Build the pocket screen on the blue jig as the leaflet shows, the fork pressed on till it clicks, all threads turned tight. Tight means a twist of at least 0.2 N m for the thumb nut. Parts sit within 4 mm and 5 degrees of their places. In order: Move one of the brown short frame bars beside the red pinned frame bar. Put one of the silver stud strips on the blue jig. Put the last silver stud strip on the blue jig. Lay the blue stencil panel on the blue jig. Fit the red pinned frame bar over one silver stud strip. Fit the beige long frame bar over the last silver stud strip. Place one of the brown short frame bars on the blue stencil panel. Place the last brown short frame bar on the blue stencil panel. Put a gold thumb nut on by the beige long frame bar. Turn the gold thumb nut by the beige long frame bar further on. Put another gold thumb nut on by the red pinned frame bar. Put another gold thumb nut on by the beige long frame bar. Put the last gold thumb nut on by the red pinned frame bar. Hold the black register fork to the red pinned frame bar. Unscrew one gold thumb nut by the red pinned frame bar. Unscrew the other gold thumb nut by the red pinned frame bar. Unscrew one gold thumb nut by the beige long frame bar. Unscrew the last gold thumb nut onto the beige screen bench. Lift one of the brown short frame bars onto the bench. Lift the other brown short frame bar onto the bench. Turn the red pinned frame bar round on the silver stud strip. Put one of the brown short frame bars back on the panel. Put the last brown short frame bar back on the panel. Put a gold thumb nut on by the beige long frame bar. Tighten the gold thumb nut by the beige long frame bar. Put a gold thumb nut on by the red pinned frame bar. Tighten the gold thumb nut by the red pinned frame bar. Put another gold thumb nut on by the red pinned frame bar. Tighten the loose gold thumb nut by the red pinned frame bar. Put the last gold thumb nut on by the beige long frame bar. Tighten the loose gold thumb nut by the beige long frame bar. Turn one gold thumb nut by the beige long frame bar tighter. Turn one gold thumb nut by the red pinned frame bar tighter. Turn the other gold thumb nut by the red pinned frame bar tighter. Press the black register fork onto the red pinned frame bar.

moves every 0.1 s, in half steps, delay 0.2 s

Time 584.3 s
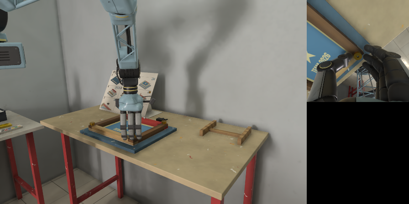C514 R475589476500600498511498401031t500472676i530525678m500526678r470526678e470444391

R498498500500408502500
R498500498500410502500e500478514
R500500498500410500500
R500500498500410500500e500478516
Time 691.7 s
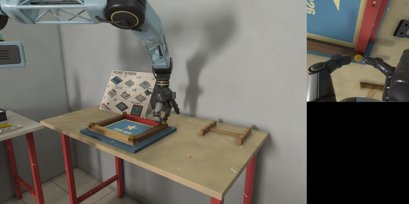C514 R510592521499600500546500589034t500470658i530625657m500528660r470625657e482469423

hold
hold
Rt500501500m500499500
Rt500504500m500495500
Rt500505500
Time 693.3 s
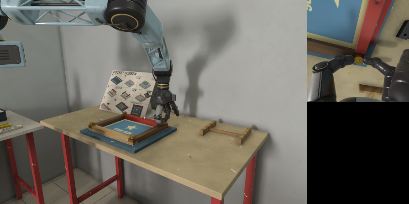C514 R510594521499600500544500590020t500479657i530624658m500522660r470623658e482470423

Rt500517491i500492506m500472484r500491507
Rt500516491i500492506m500473484r500494505
Ri500492505r500497502
Rt500513493i500492505m500476487r500497502
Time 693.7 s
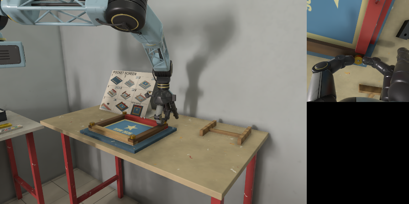C514 R510594521499600500544500590018t500480657i530614666m500521659r470611669e482470423

R500498498500506498500t500510495i500492505m500481491r500495503
R504496500500522498500t500507496i500492505m500485493r500495503
R506496501500538498500t500509495i500492505m500482491r500497502
R506496499500546498500t500511493i500495502m500480489r500498501
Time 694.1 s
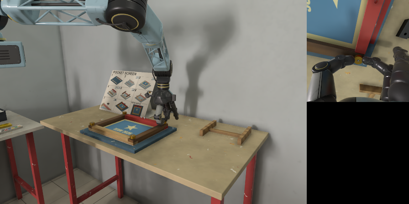C514 R510594521500600500550500587018t500479657i530604672m500521660r470605672e482470424

R502498498500548498500t500514492i500499500m500478488e502502496
R502498500500548500500t500515491i500500499m500476486r500501499
R502498500500548500500t500517490i500498501m500474484r500499500
R502498500500548500500i500496501
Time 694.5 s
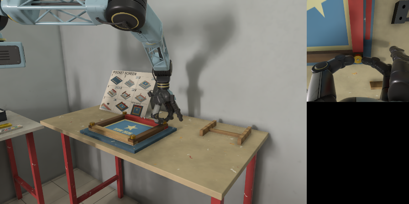C514 R511594521501600500572500569017t500479657i530599675m500520659r470603673e482469424

R502498498500548500500i500496502r500497502
R502498498500548500500r500496502e500504500
R502498498500548500500
R502498498500548498500r500499500
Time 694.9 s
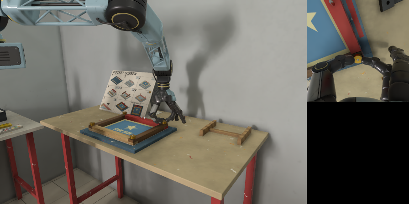C514 R511594521500600500591500541017t500479658i530595676m500519659r470602673e482469424

R502500498500548498500r500499500
R502500498500548500500r500498501
R502500498500548500500e499504494
R502500498500548500500r500497501
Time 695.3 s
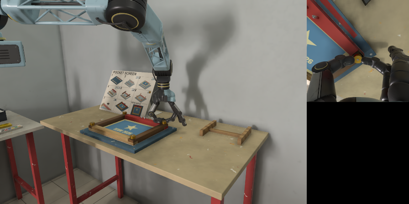C514 R511594521500600499600500508017t500479658i530595676m500519659r470599675e482469424

R502498498500548498500
R502498498500548500500
R502500498500548500500
R502500498500548500500
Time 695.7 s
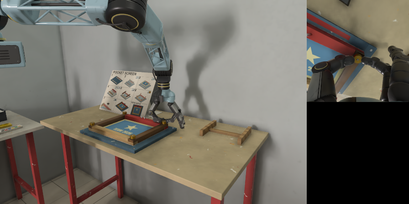C514 R511594521500600500597500475017t500479658i530595677m500519659r470595676e482470424

R502500498500546498500e500502500
R502500498500546498500
R502500498500548500500
R502500498500548500500
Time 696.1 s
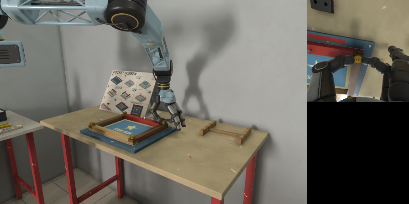C514 R511594521500600500583500444017t500479658i530595677m500519659r470595676e482470424

R502498498500548500500e500504498
R502498498500548498500
R502498498500548500500
R502500498498548500500
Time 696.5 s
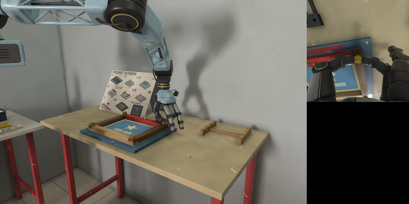C514 R511594521499600500560500420017t500479658i530595677m500519659r470595676e482470423

R502500498498548500500
R502500498500548498500e499500494
R502498498500548498500
R502498498500548500500
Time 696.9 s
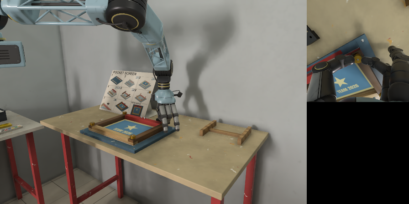C514 R511594521499600500530500405017t500479658i530595677m500519659r470595676e482470424

R502500498500540500500
R502500498500524500500
hold
hold
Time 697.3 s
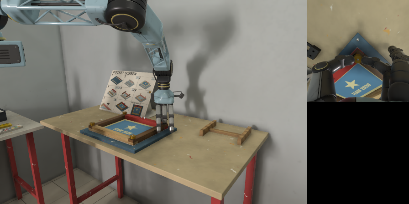C514 R511594521499600500500500400017t500479658i530595677m500519659r470595676e482470423

R500500500500500500500
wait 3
Rm500476486r500499500
R502500498500498500500t500508495m500487494
R502500496t500499500m500499500r500501500
R502500496500498500500m500501500r500501500
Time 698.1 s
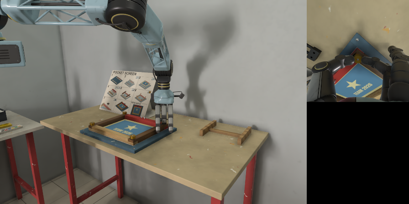C514 R511594521499600500499500400017t500479658i530595677m500519659r470594676e482470423

R502500498500496500500t500499500
R500500498500492500500m500501500
R500500498500484500500t500499500m500502500
R500500498500458500500t500495500i500504498m500506500r500503498
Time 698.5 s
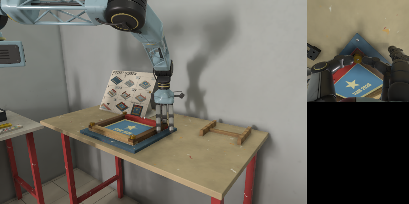C514 R511593521499600500502500400020t500477658i530595677m500520660r470596676e482470423

R500500500500430500500t500492500i500516491m500506500r500516491
R500500500500416500500t500492500i500520488r500520489
R500500502500414500500t500495500i500519487r500519488e500506500
R500500500500414500500t500499500i500515489r500514489
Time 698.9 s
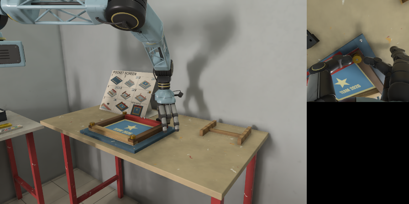C514 R511593521500600500535500406031t500472658i530603672m500525660r470604672e482469423

R500500500500414500500t500502500i500510492r500506495
R500498500500414500500t500502500r500505496
R498500502500416502500i500504497r500504497
R500500500500416502500r500505496e500506500
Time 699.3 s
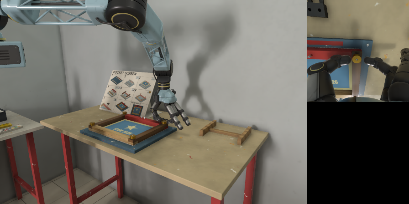C514 R511593521500600500582500443034t500470658i530621659m500527660r470617663e482469424

R500500500500414500500r500505496
R500500498500414500500r500504496
R500500500500414500500
R500500502500416502500e500502502
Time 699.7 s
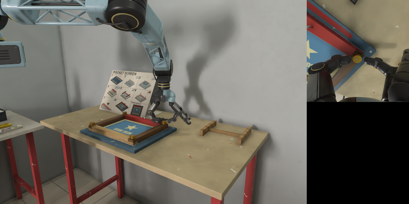C514 R511594521500600500600500501033t500470658i530624657m500527660r470622659e482469424

R500500500500416502500
R500500500500414500500
R500500500500430500500
R500498500500462500500e503504494
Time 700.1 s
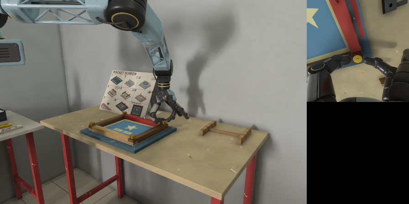C514 R511594521500600500582500557033t500470658i530624657m500527660r470624657e482469424

hold
hold
R500498502
R498502502500500500500
